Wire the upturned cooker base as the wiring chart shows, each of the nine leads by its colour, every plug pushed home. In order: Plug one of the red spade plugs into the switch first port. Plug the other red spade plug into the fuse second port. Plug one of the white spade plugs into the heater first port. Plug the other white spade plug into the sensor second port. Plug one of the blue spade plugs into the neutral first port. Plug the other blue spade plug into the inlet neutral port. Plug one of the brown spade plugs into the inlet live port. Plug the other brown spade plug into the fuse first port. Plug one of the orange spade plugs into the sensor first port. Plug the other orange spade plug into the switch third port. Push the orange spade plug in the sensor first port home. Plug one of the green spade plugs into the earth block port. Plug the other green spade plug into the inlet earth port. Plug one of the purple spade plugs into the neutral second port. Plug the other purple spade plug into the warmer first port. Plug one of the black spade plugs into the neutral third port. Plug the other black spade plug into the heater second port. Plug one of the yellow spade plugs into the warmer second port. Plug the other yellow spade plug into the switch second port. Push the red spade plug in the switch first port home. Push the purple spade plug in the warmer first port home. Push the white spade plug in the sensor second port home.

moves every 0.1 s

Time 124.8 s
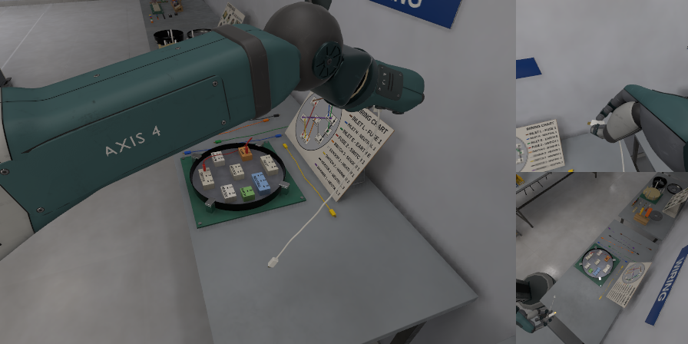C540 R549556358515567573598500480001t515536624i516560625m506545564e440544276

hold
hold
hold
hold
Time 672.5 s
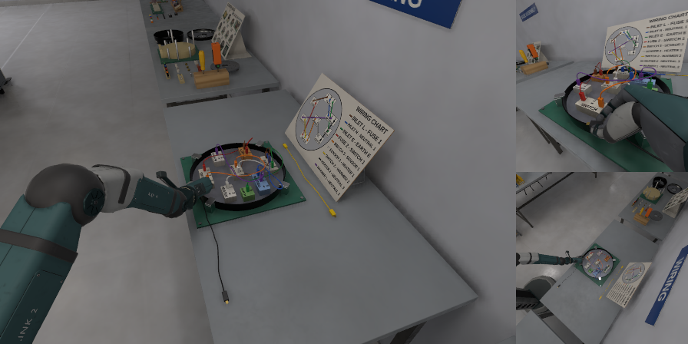C540 R450677441461567563585500552002t515535624i516560625m506544564e433580332

R501504501i500497499m500499503
R501505500m500500503
R501504500
R500505500499500500500
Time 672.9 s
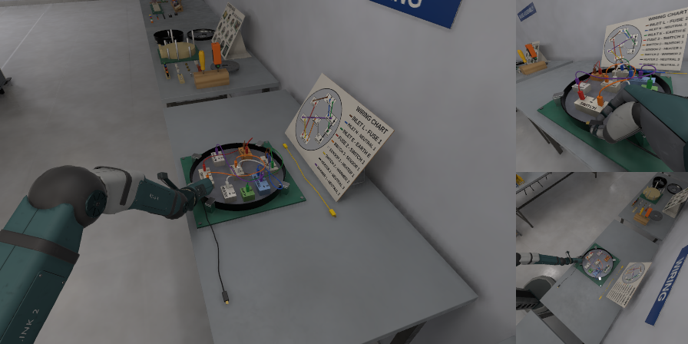C540 R451679441461567564586501552002t516535624i516559625m506544567e433581332

hold
hold
R500501500
Rm500500501
Rt499503499
Ri500498499
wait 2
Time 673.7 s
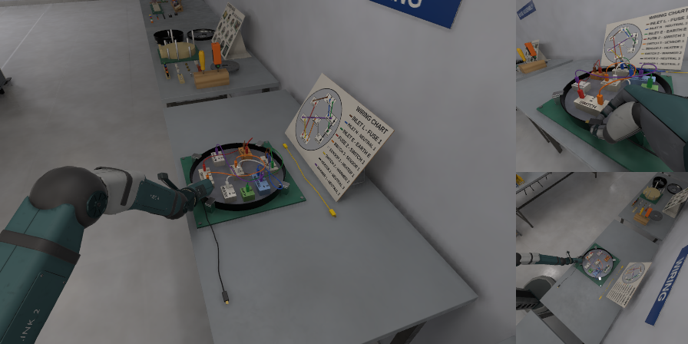C540 R451679441461567563586502552002t516535624i516560625m507544568e433582333

R500491500
R501480500500499499500t500507498i501493499m500500501
R506470501499497494500t501513496i502487496m500500499
R512468501497493487500t501510497i502490497m500500497
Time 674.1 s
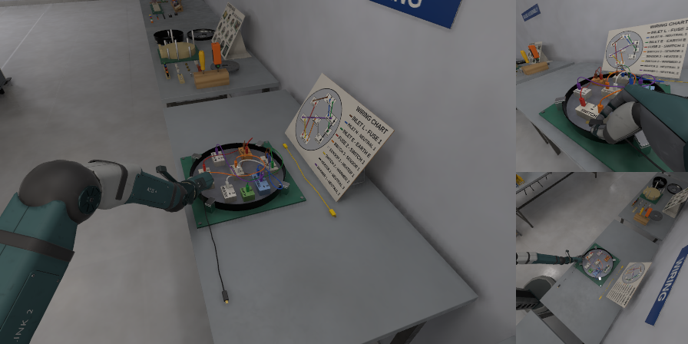C540 R452671441463570561584497554001t515536624i516559625m507544568e433577331

R522474502493487476500t500508498i501493498
R532482502490481466500m500500497
R539487502488478461500m500500497
R541489501487477460500t501510497i502491497
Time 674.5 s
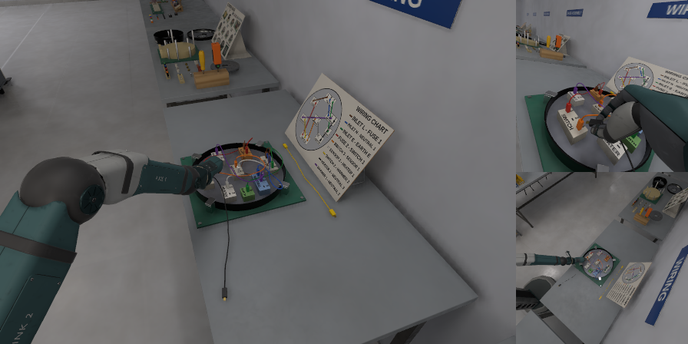C540 R467665441488590542559472576001t515536624i516559625m507544564e437574328

R544490499487477460500t501511496i502488496m500501498
R546490498486477460500t501513495i502486495
R549491498485477460500t502515494i502485494
R550492498485477460500t502517494i503483493
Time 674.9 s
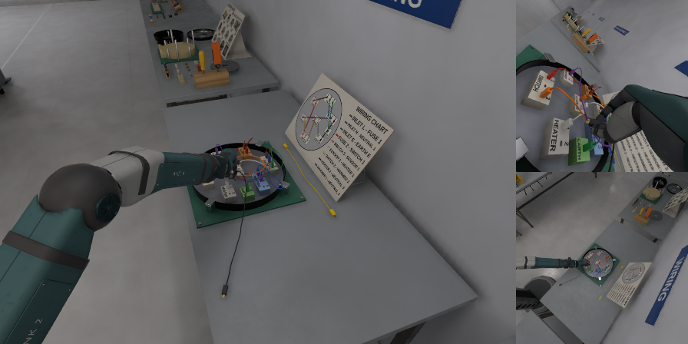C540 R487661440530592526513469594001t515536624i516559625m507545563e442576327

R550494497484478461500i503482493
R548496497484479464500t502518493i503483493
R537507497487484473500
R524519498492490482500
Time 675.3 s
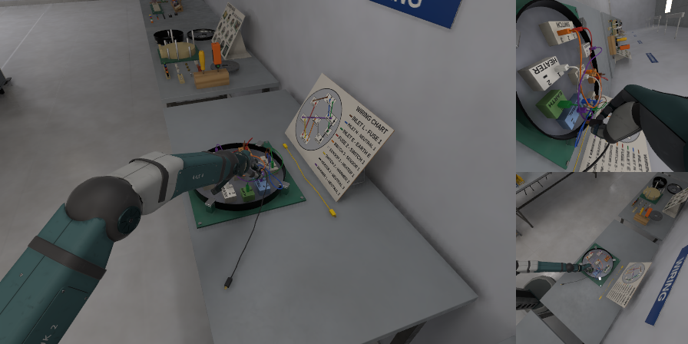C540 R505661439561576521478491597000t515536624i516558625m507545563e448583328

R511527500497495491500
R504529502t502516494i503485494
R502522507t501510497i502489497
R502512513500499500500t501507498i501492498
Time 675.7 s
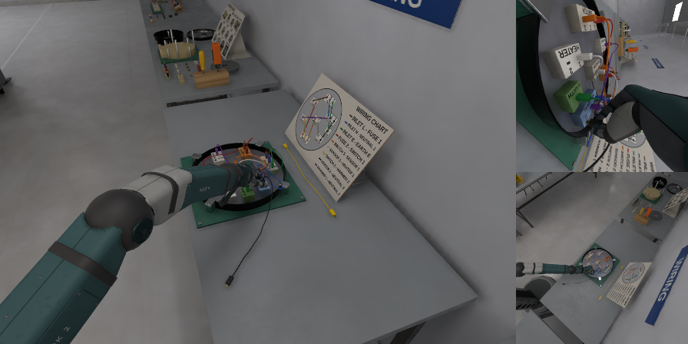C540 R508671441564573522474494596001t515536624i516559625m507545563e450591330

R501504514
R500501511t501508498
R500500507
hold
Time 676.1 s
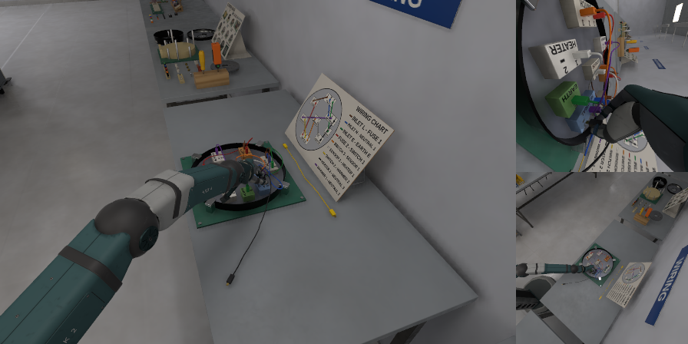C540 R508672445564573522474494596001t515536624i516559625m507545563e450598332

R499500501
Ri502491497
hold
hold
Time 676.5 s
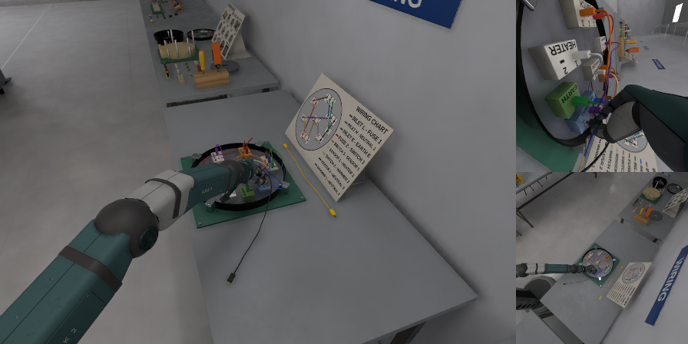C540 R508672445564573522474494596001t515535624i516559625m507545563e450599332

hold
hold
R501500499
hold
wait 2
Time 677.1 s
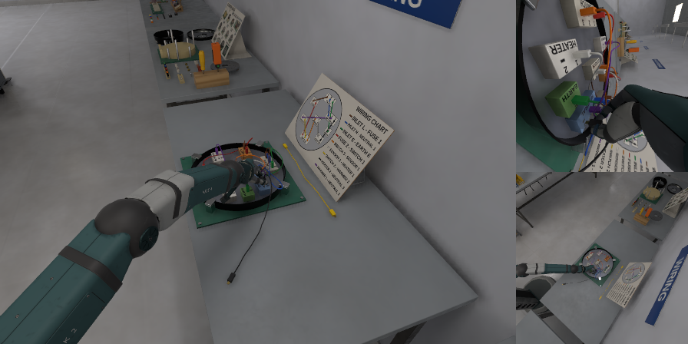C540 R508672444564573522474494596001t515535624i517559625m507545563e450598332

R500501500501501501500
R501503500503502502500
R501506500
R500507500
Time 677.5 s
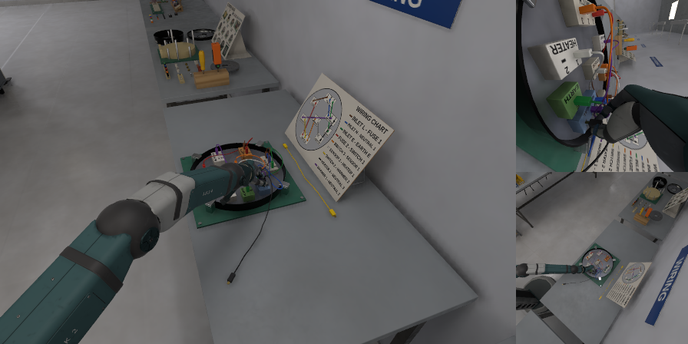C540 R508673445564574523476491597001t515535624i517559625m507545563e450599332

hold
Rt502511497i501489497
R500503500t502513496i501487496
Rt502515495i502485495
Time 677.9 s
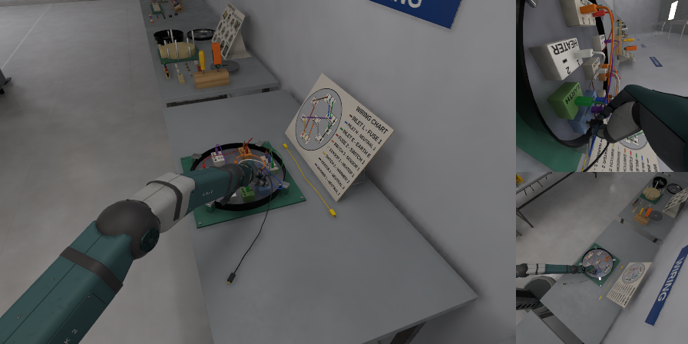C540 R508673444564574523476491597001t514536624i516559626m507545563e450599332

Rt503517494i503483493
Rt503519493i503481492
Rt504520493i504480492
hold
